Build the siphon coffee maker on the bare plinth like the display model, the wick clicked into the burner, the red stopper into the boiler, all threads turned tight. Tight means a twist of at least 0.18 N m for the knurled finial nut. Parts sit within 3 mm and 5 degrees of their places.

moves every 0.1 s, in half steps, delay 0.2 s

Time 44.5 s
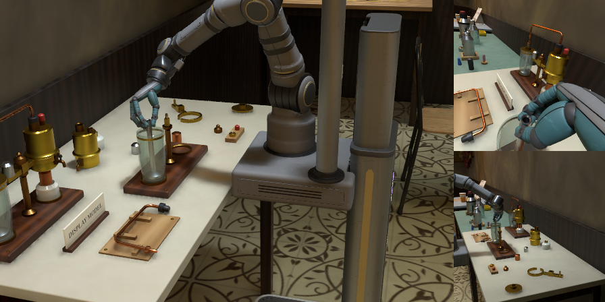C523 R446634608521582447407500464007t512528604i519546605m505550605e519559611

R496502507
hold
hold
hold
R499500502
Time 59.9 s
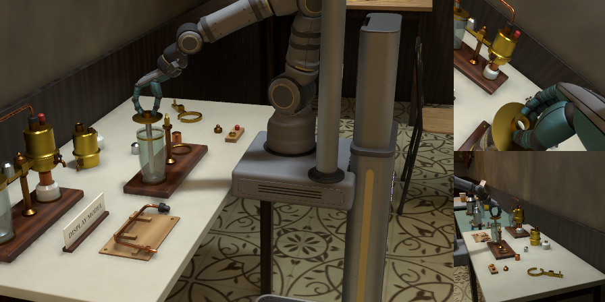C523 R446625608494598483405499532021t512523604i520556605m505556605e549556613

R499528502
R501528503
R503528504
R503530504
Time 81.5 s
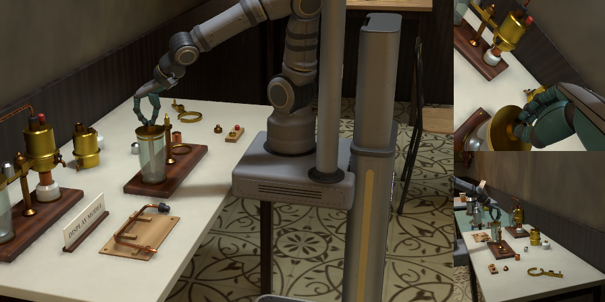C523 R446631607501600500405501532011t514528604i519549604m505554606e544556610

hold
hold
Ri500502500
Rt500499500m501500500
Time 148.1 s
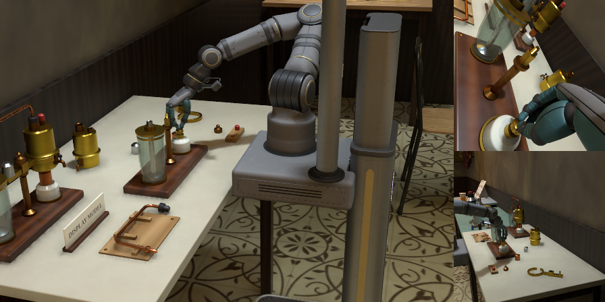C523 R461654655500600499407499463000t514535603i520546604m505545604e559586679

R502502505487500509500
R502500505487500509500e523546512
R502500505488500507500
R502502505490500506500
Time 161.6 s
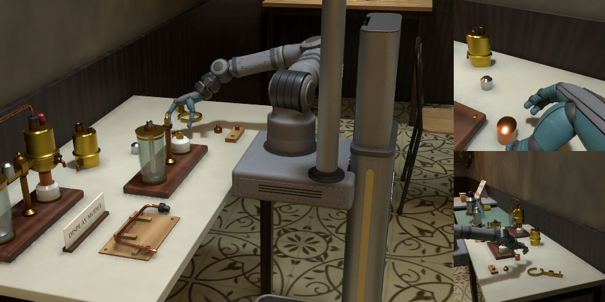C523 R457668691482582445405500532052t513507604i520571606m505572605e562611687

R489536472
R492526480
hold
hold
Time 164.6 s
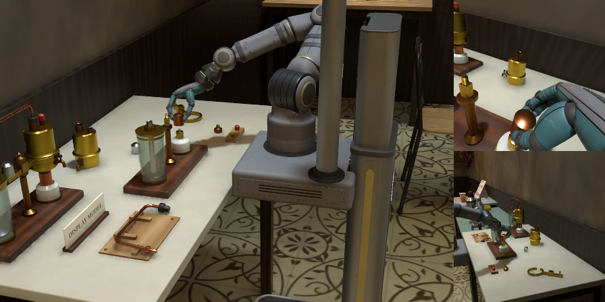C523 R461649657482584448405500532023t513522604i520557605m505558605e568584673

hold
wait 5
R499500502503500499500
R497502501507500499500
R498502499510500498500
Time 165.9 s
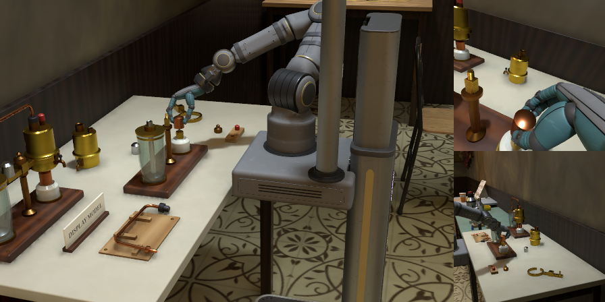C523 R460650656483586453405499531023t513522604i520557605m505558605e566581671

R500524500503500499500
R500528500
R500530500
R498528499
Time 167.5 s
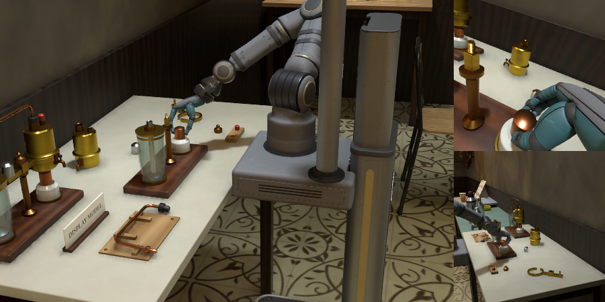C523 R461659656484588455405498531026t513519604i520558605m505559605e561579673

R501482507t500491500i500508500m500509500
R503470513500502500500
R499464520498508499500i500506500
R492466530497514501500
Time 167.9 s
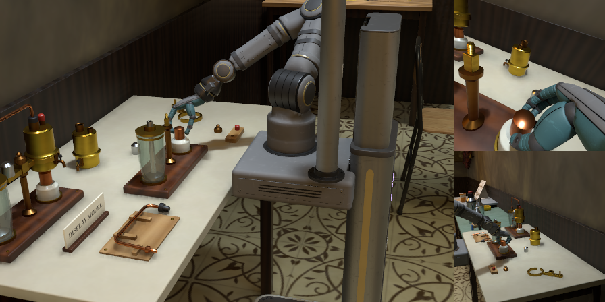C523 R461657657484588455405499531040t513513604i520566605m505566605e563579672

R473474554497526501500
R456480581496536503500
R439486606496542503500
R430490619496546503500
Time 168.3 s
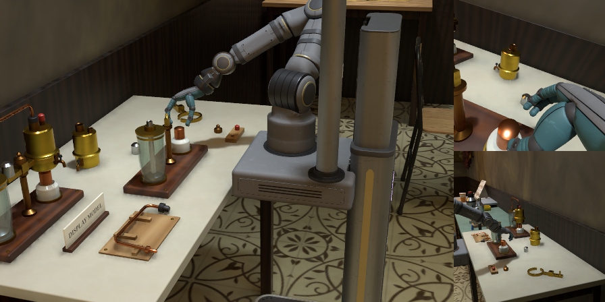C523 R459652662480587456408499539045t513511604i520568605m505569605e564578671

R428494627496546503500
R426496631496548503500
R430498633496548503500
R432498634498550504500
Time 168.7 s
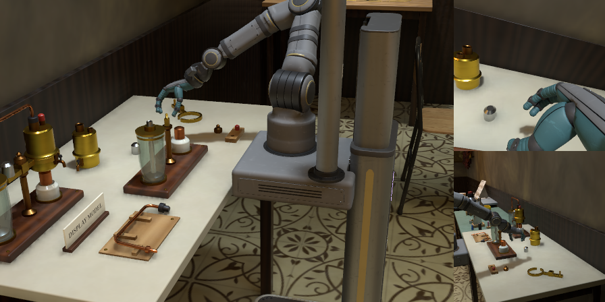C523 R448651680468586459420499560045t513510604i520568605m505569605e553574671

R436500634498552504500
R439502633500552504500
R446502627500554504500
R451504621500554504500
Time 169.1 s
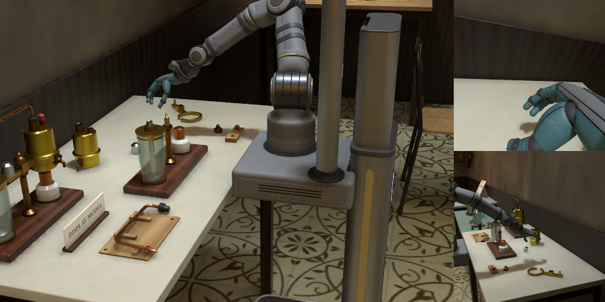C523 R437651702457584467439500579045t513510604i520568605m505569605e538572671

R459504614500554504500
R467504607500554504500
R475506599500554504500
R483506592500554504500
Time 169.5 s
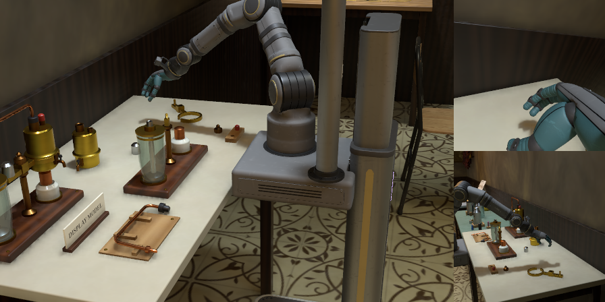C523 R428652723447583482468500595045t513510604i520568605m505569605e518574668

R491508585502554505500
R498508577503554504500
R505510567503554504500
R513510560503554504500
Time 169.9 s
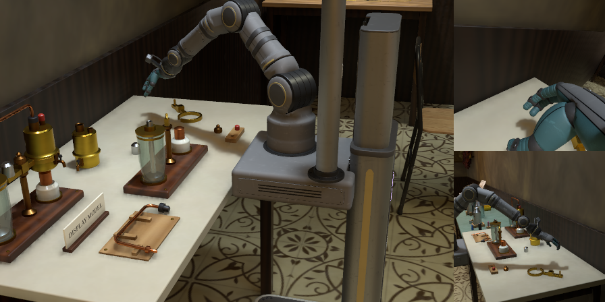C523 R426653736442581495492500600045t513510604i520568605m505569605e506577664

R521510553503552504500
R529512546503554504500e439546461
R536514536504554504500e446544460
R542516528504554504500e452544458
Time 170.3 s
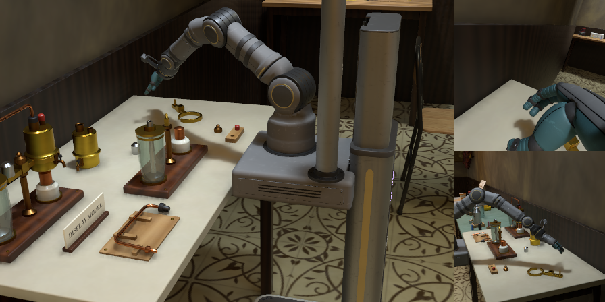C523 R428654746441580512521500598045t513510604i520568605m505569605e494583657

R549516518504552504500e455542455
R557516511504552506500e459540457
R564518502503552504500
R569520496504554504500
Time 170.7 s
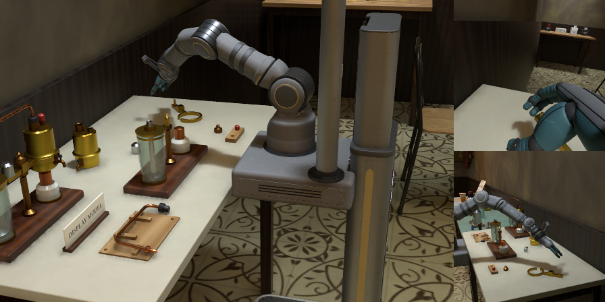C523 R436657751446578532551500586045t513510604i520568605m505569605e484592649

R572524491504554502500
R572526485505552503500
R566528484505550503500
R557528484504544502500
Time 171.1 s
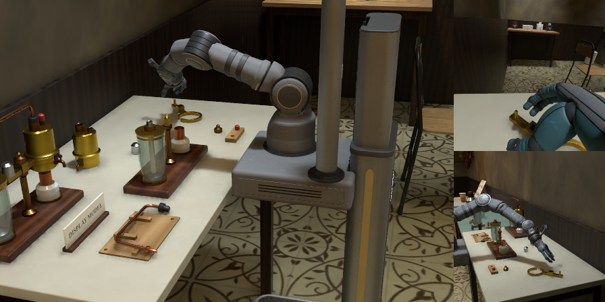C523 R447661751456576548573500568045t513510604i520568605m505569605e479597643

R539526488504536502500
R523522494502526501500
R510516498502516501500
hold
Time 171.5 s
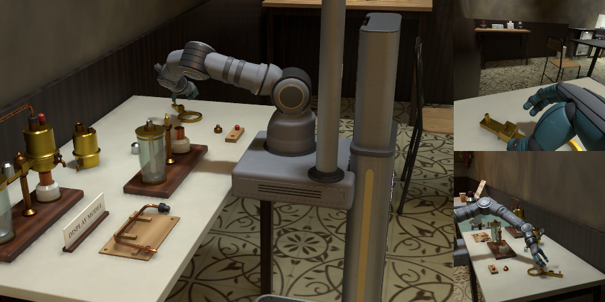C523 R455665749466574558586500550045t513510604i520568605m505569605e477603639

hold
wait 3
R495512511
R489524522
R487538531497500501500
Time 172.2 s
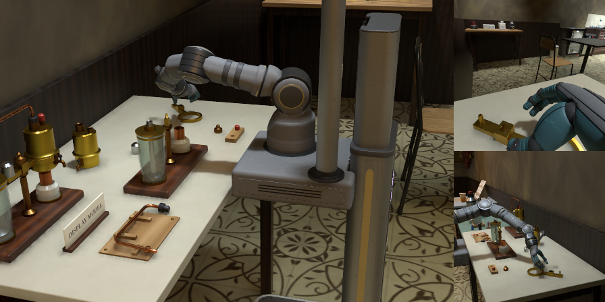C523 R456666749468574559588500547045t513510604i520568605m505569605e476605640

R485540535
R486538533
R487532527500500500500
R491522518
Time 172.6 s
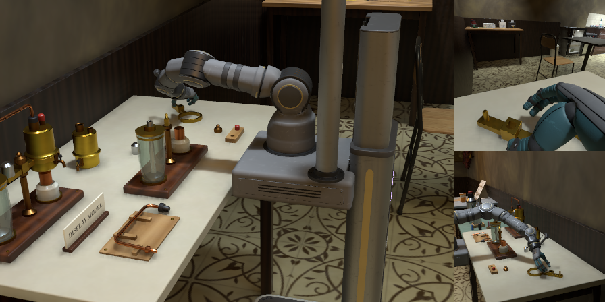C523 R454671753468574559588500547045t513510604i520568605m505569605e477609645

hold
hold
hold
hold
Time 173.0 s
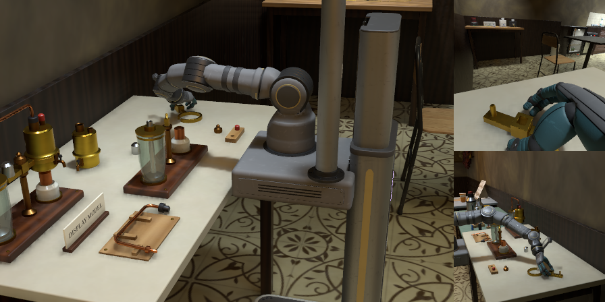C523 R452675756468574559588500547045t513510604i520568605m505569605e478614649

hold
hold
R501498498
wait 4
Rt500506500i500494500m500495500
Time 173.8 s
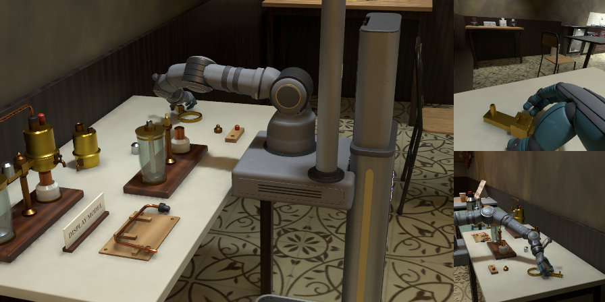C523 R452675756468574559588500547045t513510604i520568605m505569605e478614649

Rt500512500i500489500m500489500
Rt500512500i500488500m500488500
Rt500511500i500488500m500488500
Rt500509500i500495500m500495500
Rt500497500i499500500
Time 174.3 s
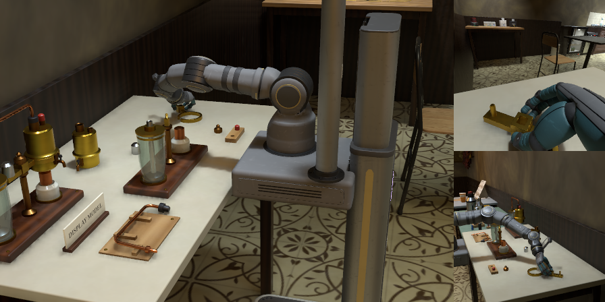C523 R452675756468574559588500547022t513522604i521557605m505557605e478614649

Rt501508497i499495498m500496498
Rt502519493i498489497m500491496
Rt503528489i498485495m500487494
hold
R500492500t503527489i498485495m499487495
R500478500500498500500
R500456500500492500500
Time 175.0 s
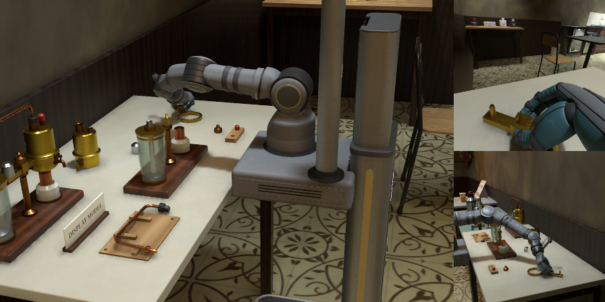C523 R452675756468574559588500547018t513524604i520554605m506555605e478614649

R497432496500486500500m499487494
R495410488500478500500
R490388479500468500500
R485374468500460500500
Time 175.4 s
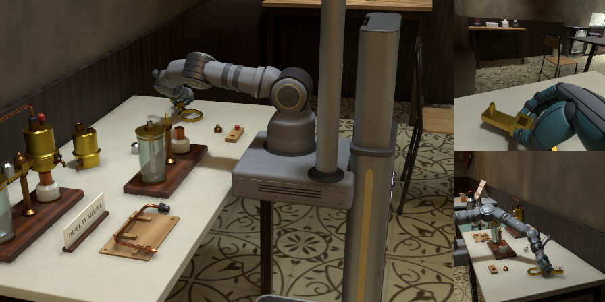C523 R452670756466574558587500550018t513524604i520554605m505555605e478610648

R481368457500454500500
R479372447498452499500
R480378441498450499500
R481386435498450499500
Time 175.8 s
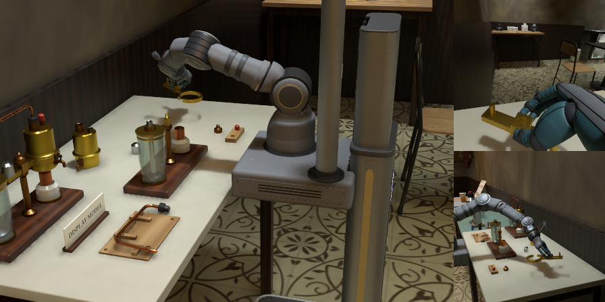C523 R449649751454574549573500568018t513524604i520554605m505555605e483588639

R483392431500450500500
R484398425500450500500
R485404421500450500500
R487410418500450500500
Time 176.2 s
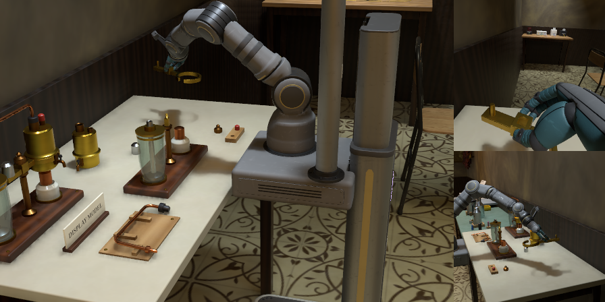C523 R446633741444575536555500584018t512524604i520554605m505555605e492574635

R488414416500448500500
R490420412500448500500
R491424411500448500500
R494430408498450499500
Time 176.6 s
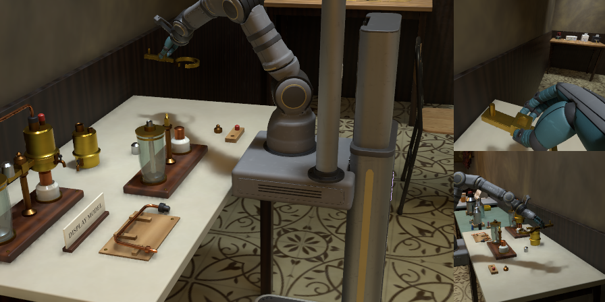C523 R443617726436574518526500597018t512524604i520554605m505555605e515559632

R498434405498450499500
R500438402498450499500
R501444398500448500500
R502450396499448502500
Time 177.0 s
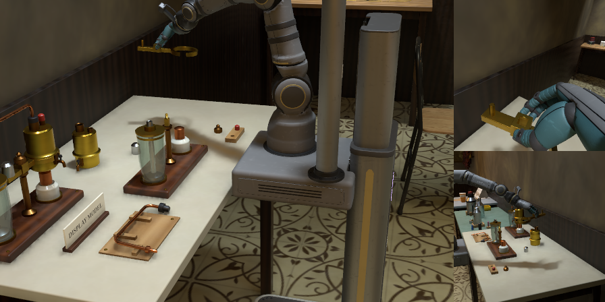C523 R442606711433575499499500600018t512524604i520554605m505555605e532554632

R503456394497448501500
R506462394498448499500
R509470393498448499500
R512476390498448499500
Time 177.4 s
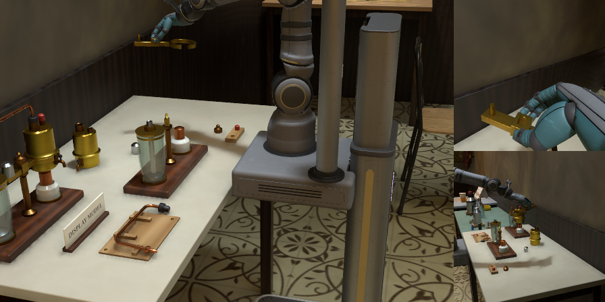C523 R443599696435574484474499597018t512524604i520554605m505555605e542554631

R514484391498450499500
R515492389498450499500
R517502390498450499500
R517514388498448499500
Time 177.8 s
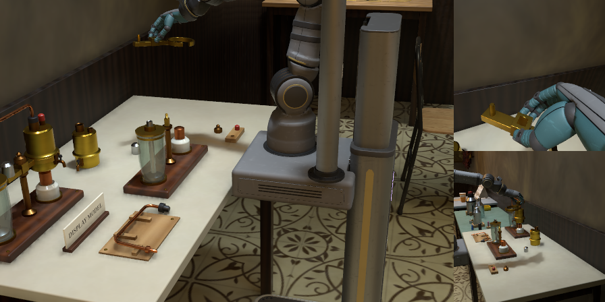C523 R445595676444574464446499584018t512524604i520554605m505555605e556556634

R521526390498448499500
R522542393498448499500
R523560395498448499500
R523580404498452499500
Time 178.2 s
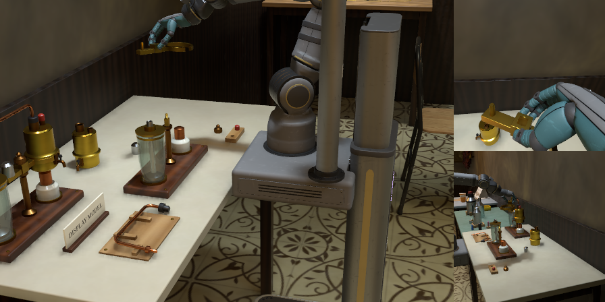C523 R448596660454574452427499569018t512524604i520554605m505555605e562559637

R521598417498454499500
R517606435498462499500
R512604453500468500500
R506588470500478500500
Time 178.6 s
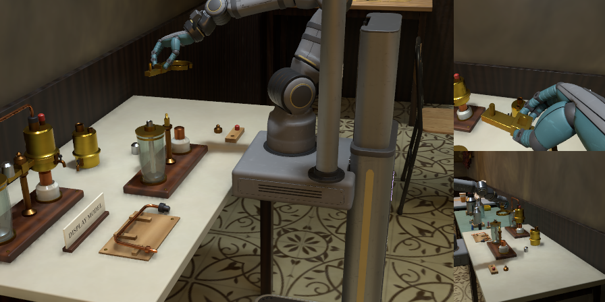C523 R452608644468574441412499547018t512524604i520554605m505555605e567563645

R504568484501484498500
R502548492
R501538498501494498500
R500530500500496500500t505527489m499486493
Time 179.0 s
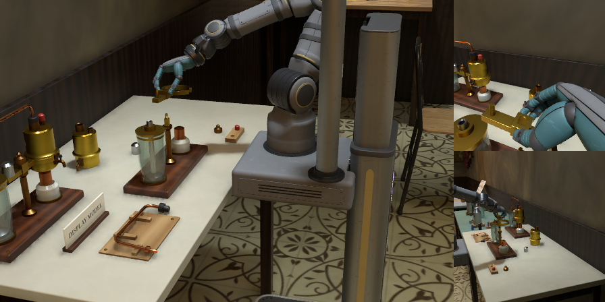C523 R454624637478574436405500532018t512524604i520554605m505555605e563566656

R500530500500496500500
R500524500
hold
hold
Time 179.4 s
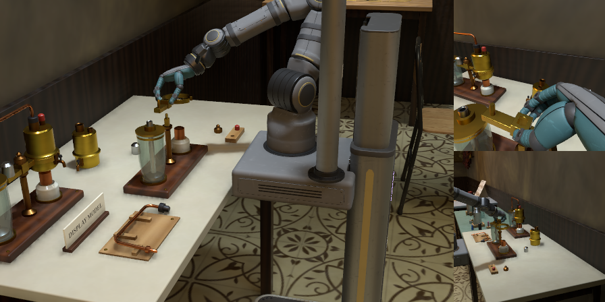C523 R454628636480574436405500530018t513524604i520554605m505554605e562567658

hold
hold
hold
hold
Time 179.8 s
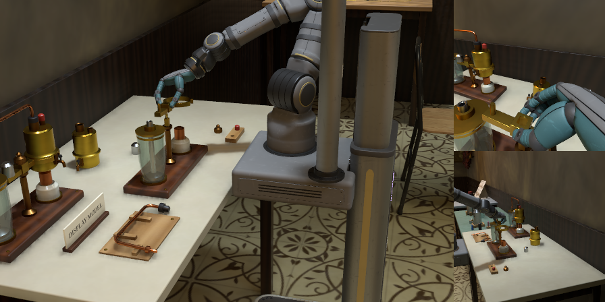C523 R455631636481574436404500529018t514523604i520554605m505554605e562568659

R496498503
hold
hold
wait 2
R499500502504498500500
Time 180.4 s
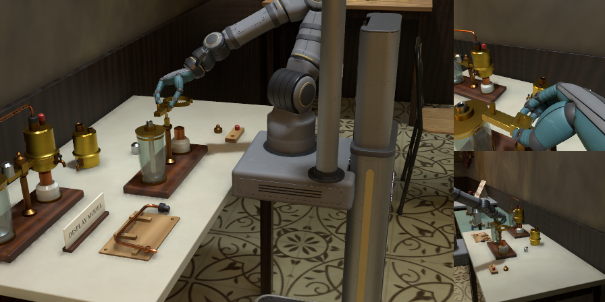C523 R454630636480574436404500529018t514523604i520554605m505554605e561568659

R499502502506498501500
R497502501511498501500
R498502499512498499500t502527489m500487494
R498504499512498499500
R500508500509498500500
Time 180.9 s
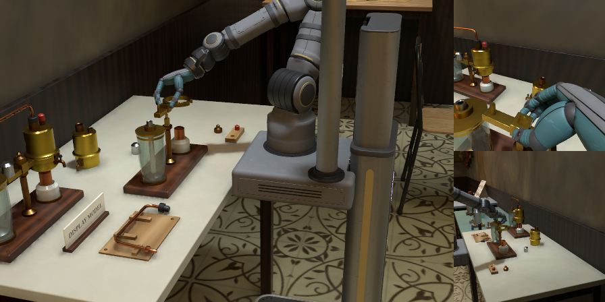C523 R454631637481577439404498528018t513523604i520554605m505554605e561567658

R499514502506500501500
R499520502
R499526502
R499528502
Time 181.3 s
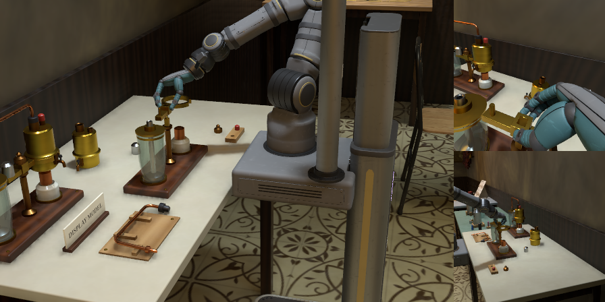C523 R454633637481579442404497528018t512524604i520554605m505554605e560566658

R499530502
R500528500
R497528501
R497526501
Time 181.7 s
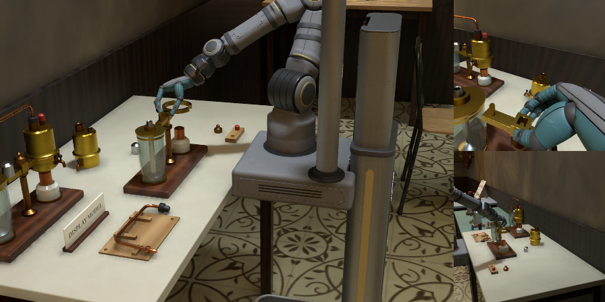C523 R454638637481579442404497528018t513523604i520554605m505554605e559567661

R497518501
R499510502
hold
hold
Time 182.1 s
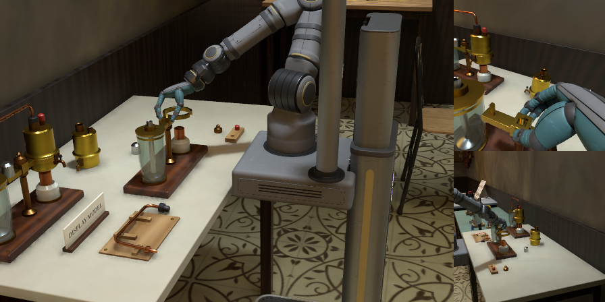C523 R454641637481579442404497528018t513523604i520554605m505554605e557568663

hold
R497502501t502514496i499493498m500493498
Rt499500500i500499500m500499500
Rt500499500i500501500m500501500
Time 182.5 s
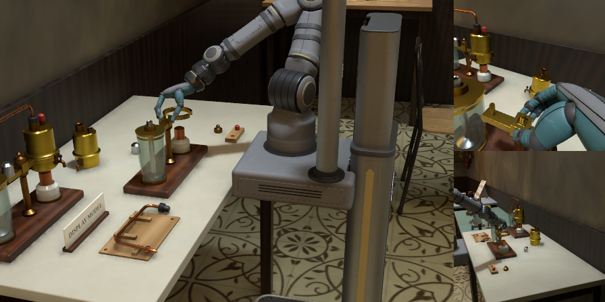C523 R454641637481579442404497528018t513523604i520554605m505554605e557568663

Rt500499500i500502500m500502500
R500498500t500499500i500502500m500502500
R499496502t500498500i500503500m500503500
R501484507t500492500i500508500m500508500
